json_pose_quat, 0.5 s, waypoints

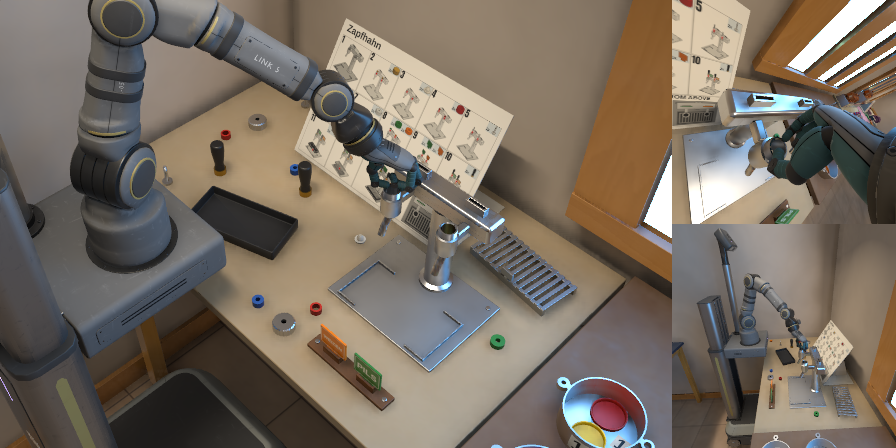R 401 -265 248, -1 0 -100, 58 -82 0, 6, tips 15 26 91, 15 52 92, 5 36 61. Base. Camera -339 -879 1198, 48 48 -73, 72 -70 1
{"arm": {"position": [0.401, -0.265, 0.248], "rotation": [0.001, -0.953, -0.302, 0.003], "gripper": 0.006, "thumb": [0.015, 0.026, 0.091], "index": [0.015, 0.052, 0.092], "middle": [0.005, 0.036, 0.061]}, "base": [0.000, 0.000, 0.000]}

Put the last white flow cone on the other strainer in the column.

{"arm": {"position": [0.415, -0.222, 0.269], "rotation": [0.010, -0.938, -0.346, 0.003], "gripper": 0.011, "thumb": [0.015, 0.023, 0.091], "index": [0.015, 0.056, 0.092], "middle": [0.005, 0.036, 0.062]}}
